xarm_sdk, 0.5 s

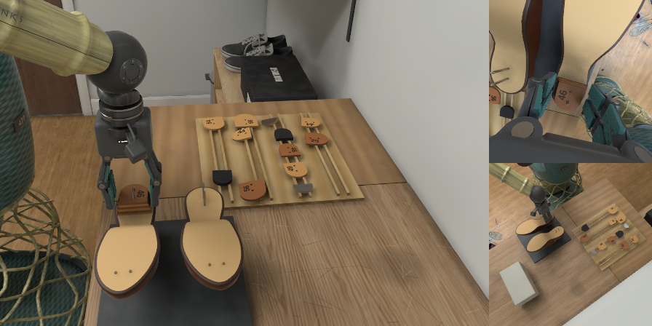R 504 -262 144, 0 0 -100, -99 -17 0, 59. Base. Camera 694 -889 655, -1 82 -58, 100 3 3
arm.set_servo_cartesian([503.8, -261.8, 144.2, 179.8, 0.0, -80.4])
arm.set_gripper_position(449)
base.move(0.0, 0.0, 0.0)

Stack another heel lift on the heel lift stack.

arm.set_servo_cartesian([505.1, -259.6, 156.7, 179.8, 0.0, -80.4])
arm.set_gripper_position(416)
